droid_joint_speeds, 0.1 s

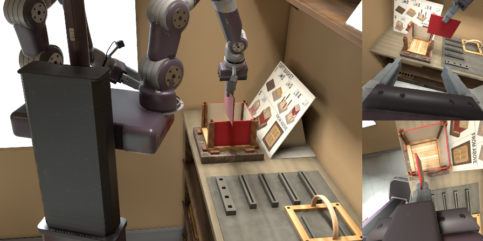R joints 35 10 32 110 43 22 -94, 389 -349 1143, 30 10 -95, 34 -94 1, 3. L joints -14 -11 64 117 125 51 9, 335 -28 1169, 37 -75 -54, -90 -44 -1, 94. Torso joints 904. Base. Camera -1060 -523 1762, 87 21 -45, 24 -97 0

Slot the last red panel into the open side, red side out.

[-0.67, 0.20, -0.30, -0.02, -0.26, -0.13, 0.90, 1.00, 0.00, 0.00, 0.00, 0.00, 0.00, 0.00, 0.00, 0.00, 0.000, 0.000, 0.000, 0.00]
